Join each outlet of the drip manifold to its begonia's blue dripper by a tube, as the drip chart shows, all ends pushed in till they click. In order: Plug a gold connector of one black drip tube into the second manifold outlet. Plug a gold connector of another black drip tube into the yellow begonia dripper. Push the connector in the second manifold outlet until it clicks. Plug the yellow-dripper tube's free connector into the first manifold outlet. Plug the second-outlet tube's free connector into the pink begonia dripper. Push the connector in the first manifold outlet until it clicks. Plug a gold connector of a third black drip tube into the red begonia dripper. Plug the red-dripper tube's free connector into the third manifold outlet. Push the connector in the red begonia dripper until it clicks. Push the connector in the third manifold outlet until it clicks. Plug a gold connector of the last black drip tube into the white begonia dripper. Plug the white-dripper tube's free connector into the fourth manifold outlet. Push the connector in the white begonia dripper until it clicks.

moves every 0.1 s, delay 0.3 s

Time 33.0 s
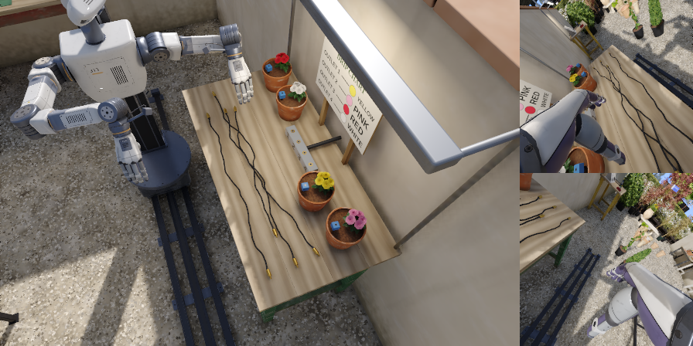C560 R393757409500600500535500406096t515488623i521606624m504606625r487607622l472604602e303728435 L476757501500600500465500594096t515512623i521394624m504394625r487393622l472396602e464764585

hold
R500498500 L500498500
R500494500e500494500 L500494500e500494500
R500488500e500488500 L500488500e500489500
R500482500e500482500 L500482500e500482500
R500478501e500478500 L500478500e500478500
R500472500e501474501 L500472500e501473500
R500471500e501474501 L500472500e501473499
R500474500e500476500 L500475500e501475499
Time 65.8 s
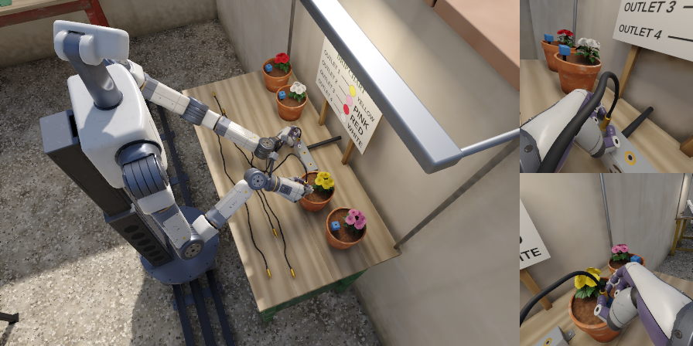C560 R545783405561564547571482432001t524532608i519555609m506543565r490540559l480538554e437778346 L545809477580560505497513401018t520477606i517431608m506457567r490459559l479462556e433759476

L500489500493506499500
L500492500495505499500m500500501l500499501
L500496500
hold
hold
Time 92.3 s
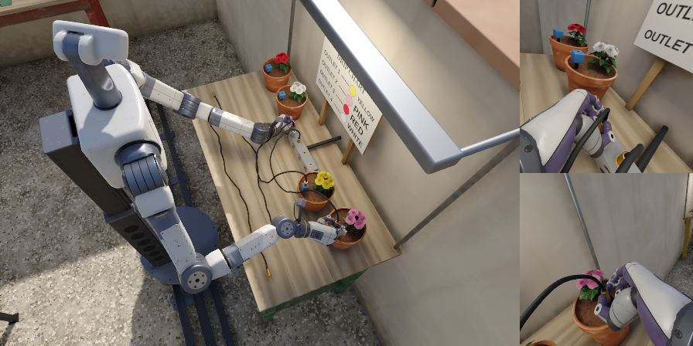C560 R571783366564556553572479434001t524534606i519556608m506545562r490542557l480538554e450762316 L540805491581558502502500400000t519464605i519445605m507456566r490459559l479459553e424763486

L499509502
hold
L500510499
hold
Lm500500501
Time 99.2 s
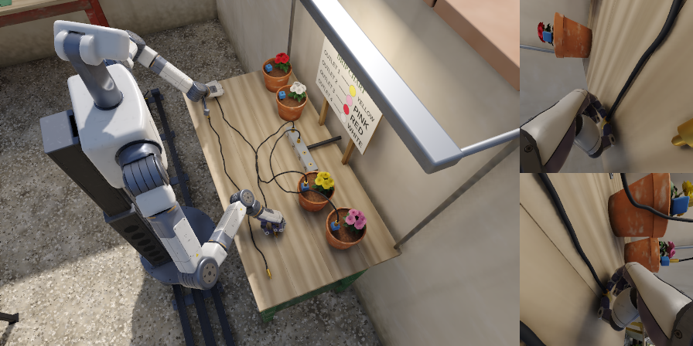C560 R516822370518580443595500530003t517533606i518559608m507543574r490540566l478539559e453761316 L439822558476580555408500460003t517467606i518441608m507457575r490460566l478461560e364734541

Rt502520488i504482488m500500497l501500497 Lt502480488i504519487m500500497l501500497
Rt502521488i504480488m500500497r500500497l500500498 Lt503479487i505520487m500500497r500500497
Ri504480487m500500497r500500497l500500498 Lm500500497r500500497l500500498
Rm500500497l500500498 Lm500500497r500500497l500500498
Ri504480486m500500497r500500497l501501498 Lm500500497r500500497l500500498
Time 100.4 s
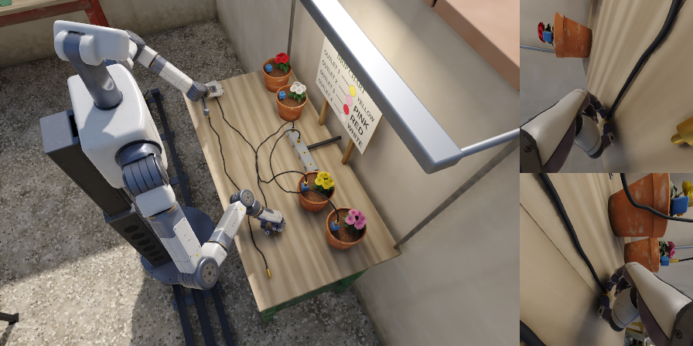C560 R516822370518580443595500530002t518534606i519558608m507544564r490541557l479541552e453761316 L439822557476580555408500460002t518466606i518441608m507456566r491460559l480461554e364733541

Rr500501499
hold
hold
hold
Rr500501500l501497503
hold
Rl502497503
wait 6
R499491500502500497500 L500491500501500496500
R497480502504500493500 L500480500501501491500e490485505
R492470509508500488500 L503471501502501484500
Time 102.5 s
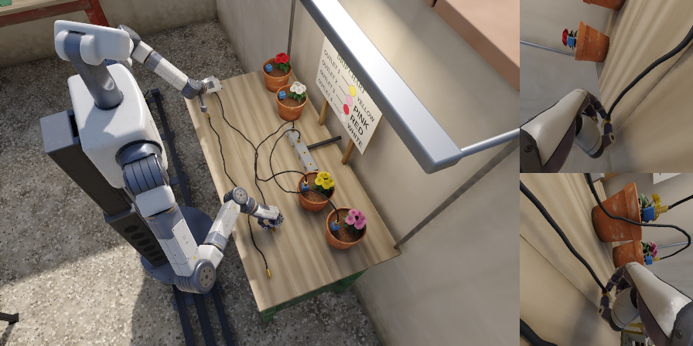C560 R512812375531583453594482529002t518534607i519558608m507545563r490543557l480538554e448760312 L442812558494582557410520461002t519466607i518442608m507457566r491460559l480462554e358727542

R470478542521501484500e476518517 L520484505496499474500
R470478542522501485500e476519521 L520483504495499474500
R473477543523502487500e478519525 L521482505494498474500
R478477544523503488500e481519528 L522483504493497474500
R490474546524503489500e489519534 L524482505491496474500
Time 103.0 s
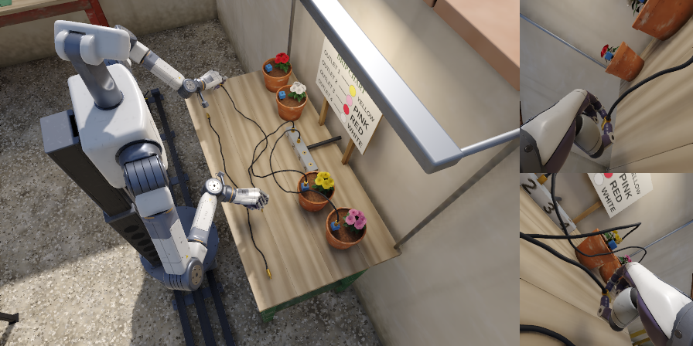C560 R498800397556581483583446515002t518534607i519558608m507545563r490543557l480538554e438767318 L453803560532578554429557459002t519466607i518442608m507457566r491460559l480462554e356729541

R502473546524504490500e496518538 L524483505489496475500
R513471547525504492500e502517543 L524481506488495476500
R520470547525505494500e506515548 L525481505487494477500
R529476543525506496500e511512547 L526481505486493478500
R538481539525507498500e515508546 L527480505485493479500
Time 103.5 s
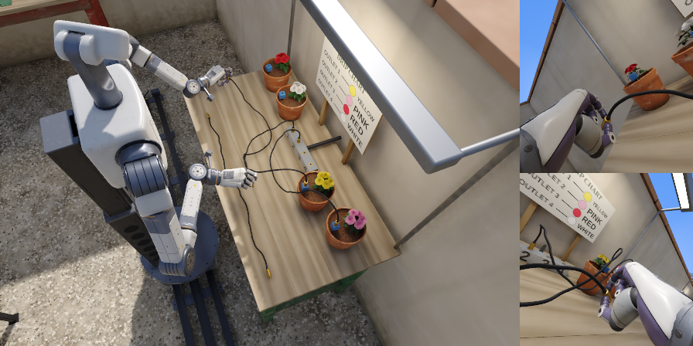C560 R494787419569572510573433486002t518534607i519558608m507545563r490543557l480538554e433776335 L465794562559566546460574445002t519466607i518442608m507457566r491460559l480462554e359735539

R548488534525507500500e519504544 L528479505483492481500
R554493530525507502500e521500542 L529478505482492483500
R557500528524507505500e522498542 L530478505480491486500
R557506528523507507500e526494542 L530477505479491487500
R556514529522507509500e534489538 L531476505477491490500
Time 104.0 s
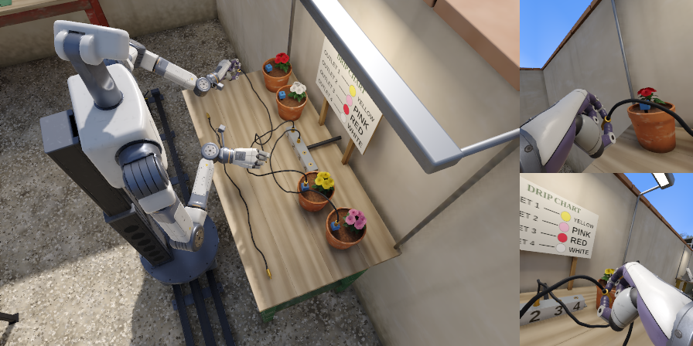C560 R511778437573563528568441455002t518534607i519558608m507545563r490543557l480538554e440779357 L477785564573555539489567426002t519466607i518442608m507457566r491460559l480462554e366741537

R555520530522506511500e534486537 L532476506476492492500
R550529528520505513500e527486536 L534479507475493495500
R544536526518503513500e520487534 L536485507475495497500
R533539520514502511500 L537494507478497499500
R523538515511501509500 L537504507483498499500e537500495
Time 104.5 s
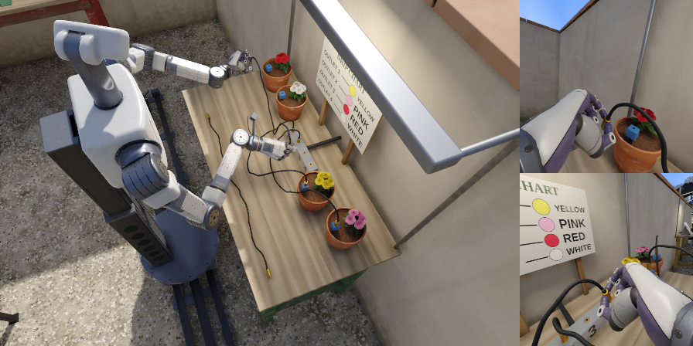C560 R537783452569559543567472431002t518534607i519558608m507545563r490543557l480538554e453775376 L492774567579554530511536407002t519466607i518442608m507457566r491460559l480462554e378744536

R513532509507500506500e511493509 L530510506488499500500
R508524505504500504500e513493502 L522510505492499500500
R504513502e511495499 L511506502
R501505500 L504502500
R499501499500500501500
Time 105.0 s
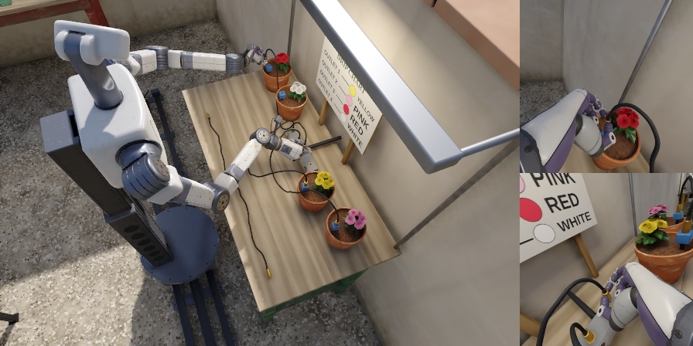C560 R549800461561559552567496426002t518534607i519558608m507545563r490543557l480538554e460770385 L509774570579559517516507402002t519466607i518442608m507457566r491460559l480462554e393744534

hold
hold
hold
R502505501500499498500 L501506501501501500500
R502510501501498496500 L501510502503502500500
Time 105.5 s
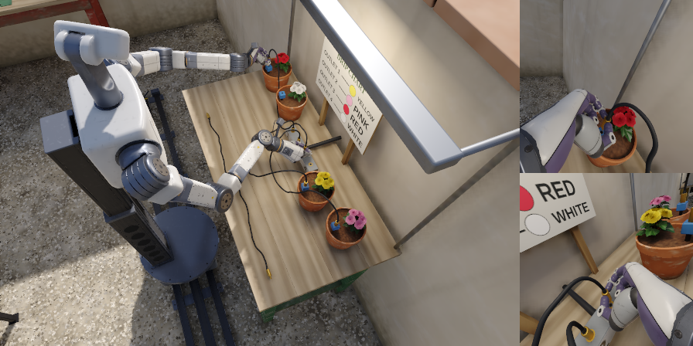C560 R550802461560560553567498426002t519534607i519558608m507545563r490543557l480538554e461770385 L510775570579560516517505402002t519466607i518442608m507457566r491460559l480462554e394744533

R501512501501498496500 L500513501
R500510501 L500510500
R500508501 L500509499
R500508500 L500508500
hold
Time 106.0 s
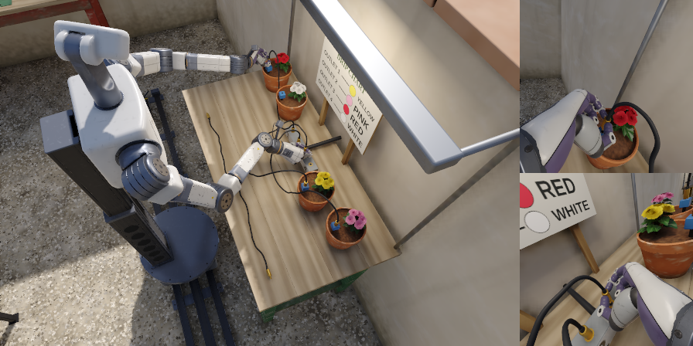C560 R551805462561557555569496427002t519534607i519558608m507545563r490543557l480538554e461770384 L511778570579559516515507401002t519466607i518442608m507457566r491460559l480462554e394745532

R499505500 L499505500500501500500
hold
hold
hold
R500504501498500500500 L501504499501500506500
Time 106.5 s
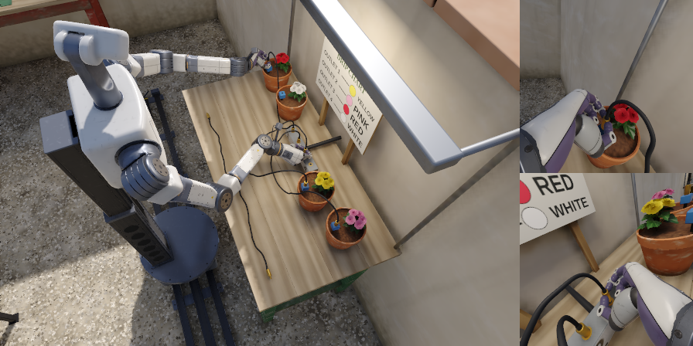C560 R551807462562557555569496427002t519534607i519558608m507545563r490543557l480538554e461770385 L511780570579559516514508401001t520465606i518442608m507457566r491460559l480462554e394746532

R500506501496500500500 L503506499503500511500
R500509501495500501500 L504508499504500511500
R500511501495500502500 L502511499503500508500
R500513501495500502500e504496505 L501512499502499505500
R499514502496500502500e506495504 L501514499501499505500
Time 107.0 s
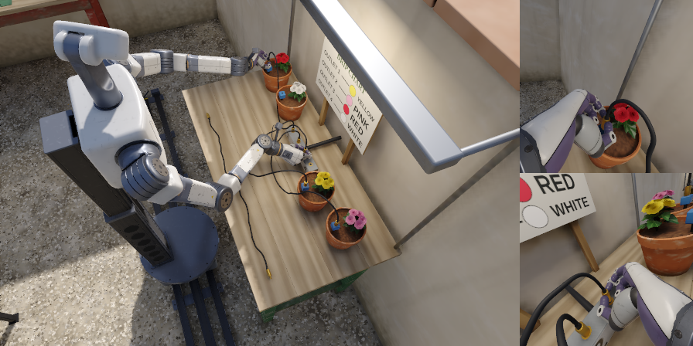C560 R551807462562558553569493428002t519534607i519558607m507545563r490543557l480538554e461769386 L511781570575564517513511402001t520465606i518442608m507457566r491460559l480462554e397745532

R499515502496500501500e506496503 L501515500
R500515502e505497503 L501515500500500504500
R500514501e503499502
Rl499500500
hold
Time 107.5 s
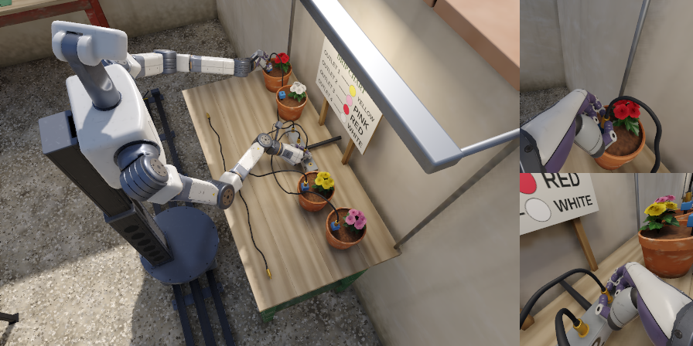C560 R551809462562561550569489428001t523535606i519558607m507545563r490543557l480538554e464767387 L512782570570568520513516402000t522463604i518442608m507457566r491460559l480462554e400745531

L500512501499500501500
hold
hold
R500508501 L500507501t499491495i502511494
R500503500 L500503500t499500500i500501500
L501502500t500502501i500498500
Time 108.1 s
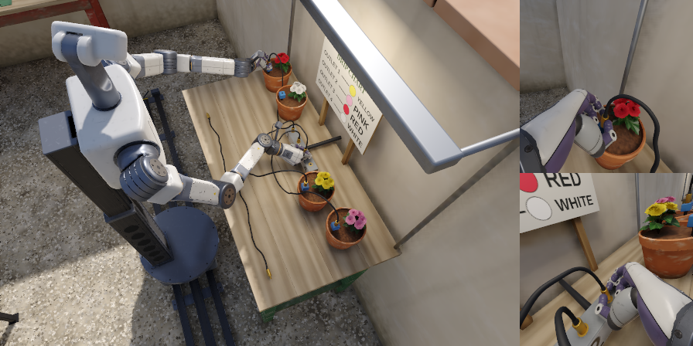C560 R551809462562561550569489428001t523535606i519558607m507545563r490543556l478538554e464767387 L512782570570568520513516402000t522463604i518442608m507457566r491460559l480462554e400745531

Lt500504501i499496500
R499503501500500501500 Lt499509501i499491499m500500502r500500502l500500501
L500500501t497511502i499491499m500500505r500500503l500500503
L500497501498499498500t496506502i499495500m500500506r500500504
L499494501496499495500t497502501i500499500m500500505r499499503
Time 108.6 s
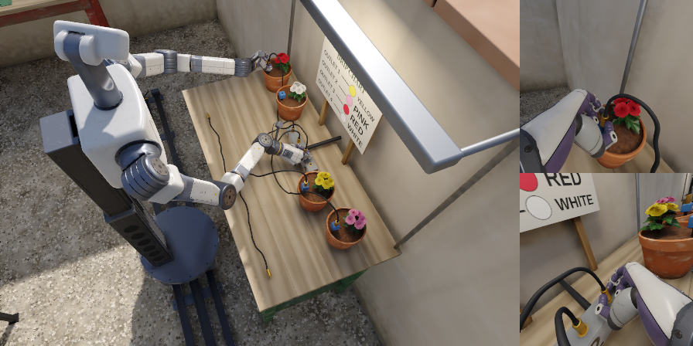C560 R551809462561562549569489428001t523535606i519558607m507545563r490543556l478538554e464768386 L512783570569569520513516402010t521470605i517435608m507457567r491460560l479462555e400745531

L498491501494498492500m500500504r499499503l500500502
L498490501493497491500r500500502
L498489501493497491500r500500502e494498504
L499491500495497493500l500499501
L499494501496498495500
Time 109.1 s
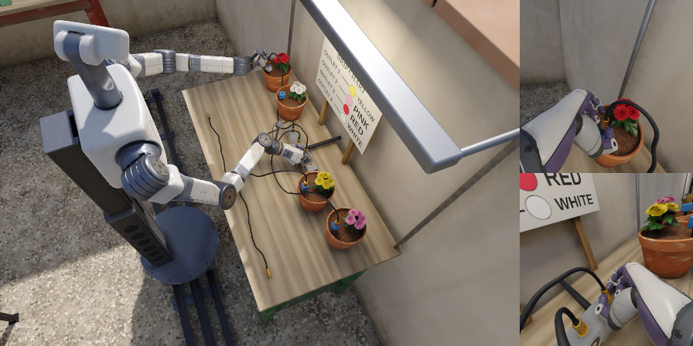C560 R551809462561562549569489428001t523535606i519558607m507545563r490543556l478538554e464767386 L511779570574564517516508402015t518474606i517432608m507457574r490460565l479462558e397745531

L500496501497499496500r500500501
hold
hold
hold
hold
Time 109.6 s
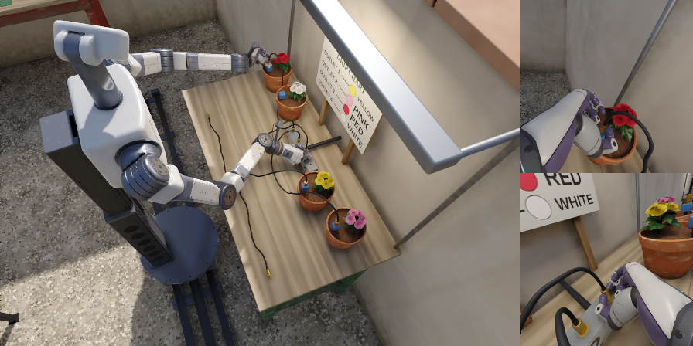C560 R551809462561562549569489428001t523535606i519558607m507545563r490543556l478538554e464767386 L511776570579559516519500402015t518474606i517432608m507457574r490460566l479461559e396745532

hold
L501502500
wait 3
L501501500t500494500i501506500
L501500499500499500500i500502500
Lt500491497i501508497m500500498r500500498l500500499
L501500499t500499500i500505500m499500500r499500500l500500501
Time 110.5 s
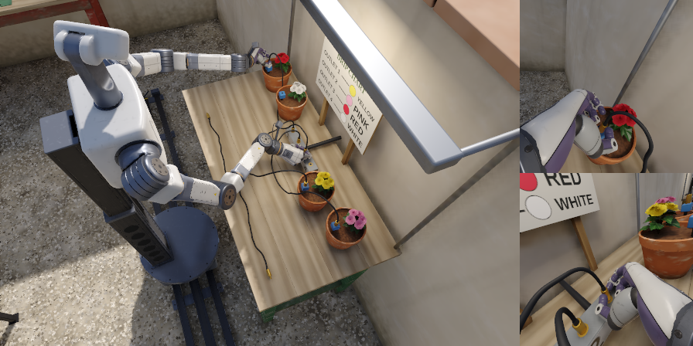C560 R551809462561562549569489428001t523535606i519558607m507545563r490543556l478538554e464767386 L511776570579559516519500402014t518473606i517433608m507457574r490460566l479461559e396745532

Lt500500501r500500501
Lt500501502i500503502r500500501l500500501
Lt500498501
Lt500496500
L501504501t500494496i501507496m500500499r500500498l501500499
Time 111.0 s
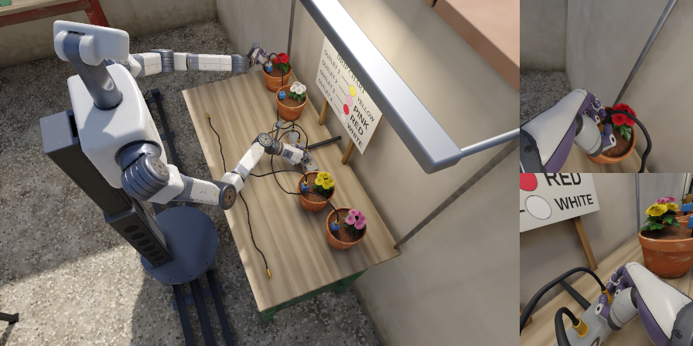C560 R551809462561562549569489428001t523535606i519558607m507545563r490543556l478538554e464767386 L511776570579559516520500402005t518468607i518440608m506457574r490460566l478461560e396745532

L501507501t500498500i500501500m500499501r500500499l501500500
L501508502t500497498i501505498m500499499r500500499l500500499
L500507502i501504499m500500497r500500497l500500497
R500503501 L501509502t500497498i501505498
L501513501t500497499m500500497r500500497
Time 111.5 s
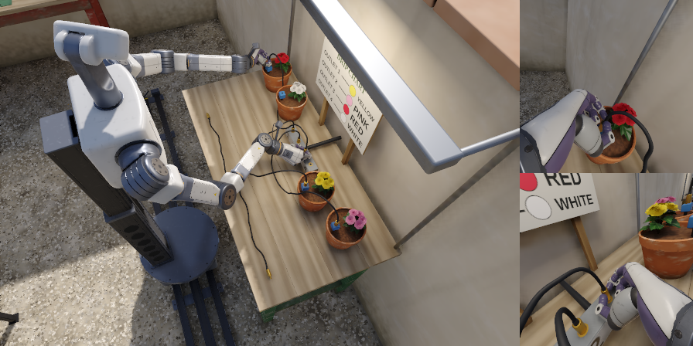C560 R551809462561562549569489428001t523535606i519558607m507545563r490543556l478538554e464767386 L511777570579558517520500402000t518464605i519444607m506456573r490460565l479461559e396746532

L502514501t499498500i500503500m500500497r500500497l501499498
L502515501t499499500i500502500m500500497l501499498
R500503501 L501514499i500501500m500500497r500499498l500499498
L500511498t499499501i500500501m500499500
L499511499t499500501m500500502r500499501l500500501
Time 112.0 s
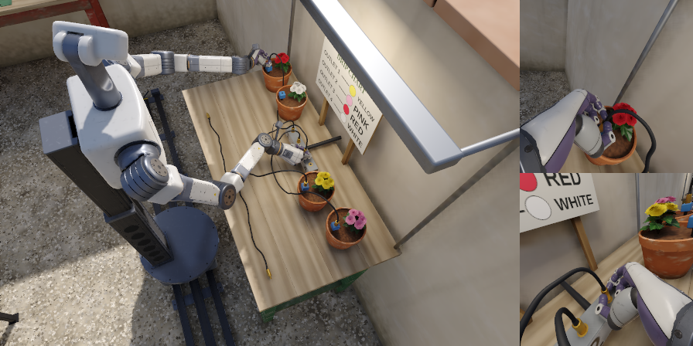C560 R551809462561562549569489428001t523535606i519558608m507545563r490543556l478538554e464767386 L512779570580558517520501402000t519464605i519445606m506457568r490460561l479460555e397746531

L498511500r500500502
L499511502m500500502
L501511502l500501501
hold
L502510500t498500501i499500501m500500501r500500501l500501501
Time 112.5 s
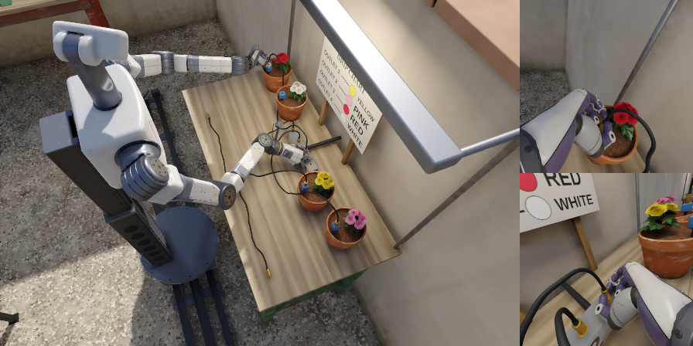C560 R551809462561562549569489428001t523535606i519558608m507545563r490543556l478538554e464767386 L511779570580558517520501402000t519464605i520444606m506457569r490459562l479460556e396747531

Lm500500502
Lr500500502l501500501
L502511500
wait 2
R500503501t499511494i502489494 L501507501
Rt500501500i500499500 L501503501r500500499
Rt500498500i500502500 L501502501m500500499
R500503500t500495500i500504500
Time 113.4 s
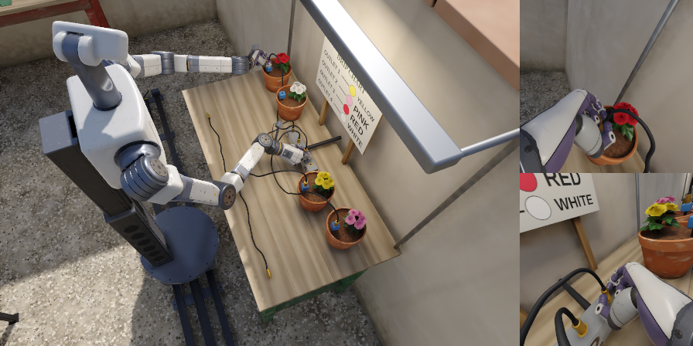C560 R551809462561562549569489428001t523535606i518558608m507545563r490543556l478538554e464767386 L511779570580558517520501402000t519464605i519445606m506456571r490459564l479461557e397747531

Rt498491501i499509499m500499503r500499502l500500501 L501503501
R501500500t497491502i499509500m500500506r500500504l501500502 Lm500500501
R501495501502501501500t496495500i499506500m500498507r500499505l500501504 Lr500500501
R501490501505502502500t497499499i500501500m500500506r500499504
R501487501507503502500t498501499m500500505r500497505l500501503 Lm500500501l500500501
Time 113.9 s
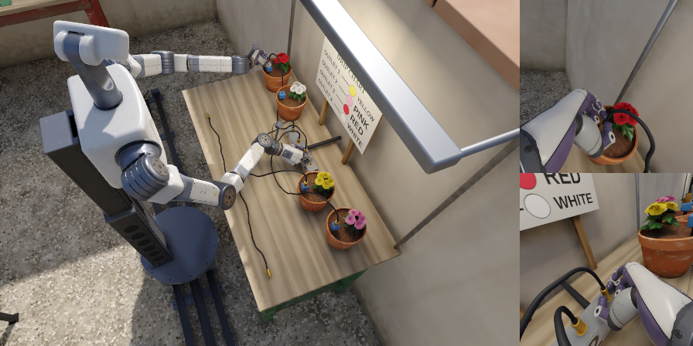C560 R550809461561563549569490428011t522528607i518565607m507544565r490542557l478538554e464768386 L511779570579559516520500402000t519465605i519445607m506456570r490459563l479461557e396746531

R501488500507503502500r500498504
R501490501506502502500t499500500 Li500499501m500500501
R501493501504501501500m500500501r500500502l501500501
hold
Lr500500501
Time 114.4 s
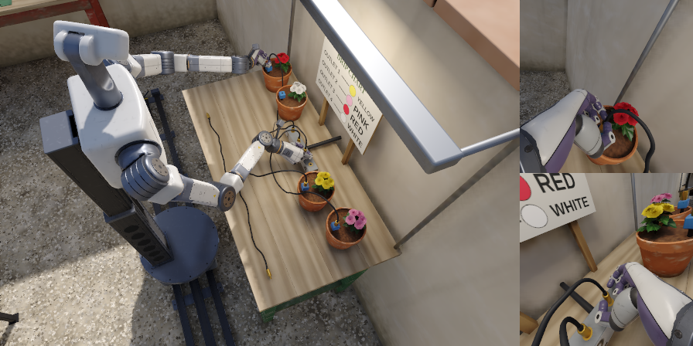C560 R550804462561560552567498425015t518526607i518568607m507544573r490540565l478539559e463768385 L511779570579559516520500402000t519465605i519445607m506457572r490459564l479461558e396746531

hold
Lm500500501
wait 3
R500501502
hold
hold
R501501501
hold
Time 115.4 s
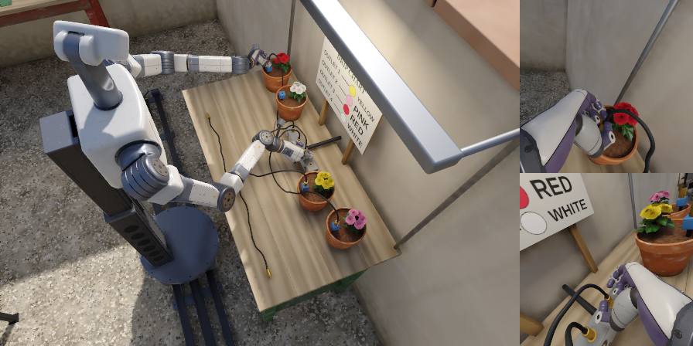C560 R550803462561559553566500425015t517526607i518568607m507544574r490540566l479539560e463768385 L511779570579559517520500402000t519464605i519444607m506457573r491459565l479461558e396746531

hold
R502500502t500510500i501490501
Rt500506498i500495498m500500499r500500499l500500499
R502500502501500500500t500503500i500497500m500500501r500501500l499500500
Rt500499500i500497500l500500501
R501500501t500500501l500500501
Rt500502500
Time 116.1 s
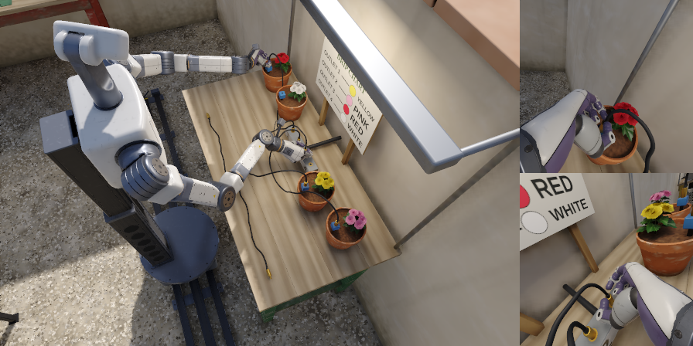C560 R551803462561559554566500425005t517532606i518562607m507544573r490540566l479539559e463768386 L511779570579559516520500402000t519464605i519444607m506457573r491459565l479461558e396746531

Rt500504500i500498500
R501501501t501504498i501495498m500500499r500500499l500500499
R501504501t501511494i502489494m500500497r500500497l501500497
R501507501t500500499i500498499m499500500r500499500l500500499
R500507500t500502500i500498500m500500497r500500498l500501498
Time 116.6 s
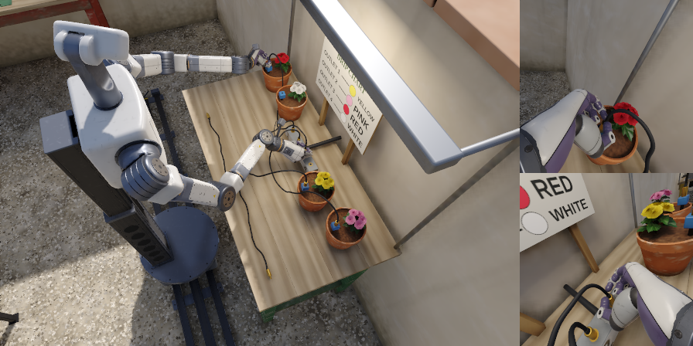C560 R551803463561558554566501425001t518534606i518558608m507543574r490541566l479539560e463768386 L511779570579559516520500402000t519464605i519444607m506457573r491459565l479461558e396746531

R500508500m500500497r500500497l500500497
R501510500l501501497
R501513500m500500497r500500497
R501515500t499501500m500500497r500500497l500501498
R501515500i500499501r499501498
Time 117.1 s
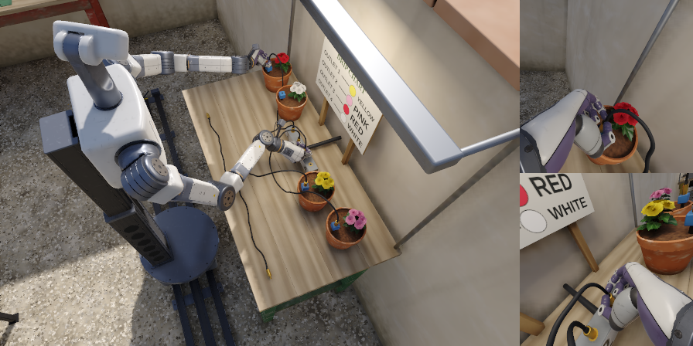C560 R551804463561558554566500425000t518536605i519555606m507544571r490540562l479539556e463768386 L511779570579558516520500402000t519464605i519444607m506457573r491459565l479461558e396746531

R500513501i500500502
R498511501t500501500m500500501r500501501l500500501
R497510499i499501503m500500502r500500502l501499502
R498510497t499500501m500500503r500500503l501499503
R499511497m500500503
